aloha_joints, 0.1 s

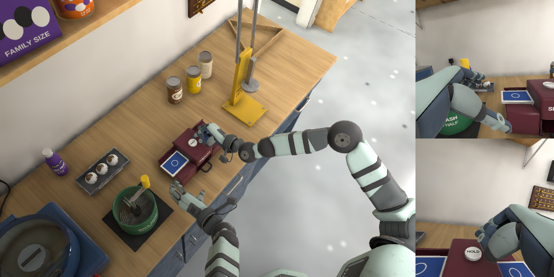R joints 116 17 32 82 1 39 7, 739 -116 157, 66 48 -59, 75 -46 47, 0, tips 18 37 68, 15 41 105, 5 37 62, -9 33 56. L joints 120 19 45 107 23 55 21, 629 42 154, 60 -54 -59, -80 -47 -38, 81, tips 13 10 103, 18 -89 104, 3 -89 105, -11 -90 102. Torso joints 746. Camera 366 328 1101, 30 -42 -85, -76 -64 5
[2.095, 0.332, 0.785, 1.875, 0.405, 0.962, 0.364, 1.00, 0.013, 0.010, 0.103, 0.018, -0.089, 0.104, 0.003, -0.089, 0.105, -0.011, -0.090, 0.102, 2.019, 0.303, 0.555, 1.429, 0.025, 0.685, 0.116, 0.00, 0.018, 0.037, 0.068, 0.015, 0.041, 0.105, 0.005, 0.037, 0.062, -0.009, 0.033, 0.056, 0.746]

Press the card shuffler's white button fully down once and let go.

[2.096, 0.333, 0.786, 1.877, 0.406, 0.962, 0.365, 1.00, 0.013, 0.010, 0.103, 0.018, -0.089, 0.104, 0.003, -0.089, 0.105, -0.011, -0.090, 0.102, 2.020, 0.303, 0.556, 1.431, 0.027, 0.686, 0.117, 0.00, 0.018, 0.037, 0.068, 0.015, 0.040, 0.105, 0.005, 0.037, 0.062, -0.008, 0.033, 0.056, 0.746]
